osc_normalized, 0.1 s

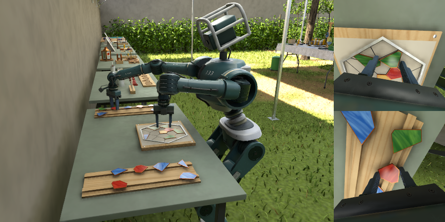R 588 -473 829, 0 -1 -100, 52 -85 1, 54. L 327 -73 833, 0 0 -100, -98 20 0, 59. Base. Camera 591 1256 1400, -20 -92 -34, -98 21 -1

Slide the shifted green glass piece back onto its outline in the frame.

[0.000, 0.000, 0.000, 0.000, 0.000, 0.000, 0.20, 0.000, 0.000, 0.000, 0.000, 0.000, 0.000, -0.09, 0.000, 0.000, 0.000]
